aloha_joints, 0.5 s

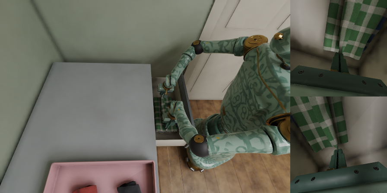R joints 72 31 -95 86 76 -85 -8, 525 -191 643, 16 -14 -98, 98 15 14, 2. L joints 79 12 -109 83 85 -88 29, 471 70 635, 10 18 -98, -98 -15 -13, 2. Torso joints 230. Base. Camera 628 476 1590, 2 -55 -84, -99 -12 6
[1.376, 0.207, -1.909, 1.448, 1.491, -1.543, 0.501, 0.02, 1.264, 0.549, -1.657, 1.509, 1.324, -1.491, -0.137, 0.02, 0.230, 0.000, 0.000, 0.000]

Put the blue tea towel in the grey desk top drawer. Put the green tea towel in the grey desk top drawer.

[1.350, 0.189, -1.929, 1.394, 1.364, -1.499, 0.512, 0.00, 1.215, 0.533, -1.655, 1.460, 1.130, -1.359, -0.137, 0.00, 0.230, 0.000, 0.000, 0.000]
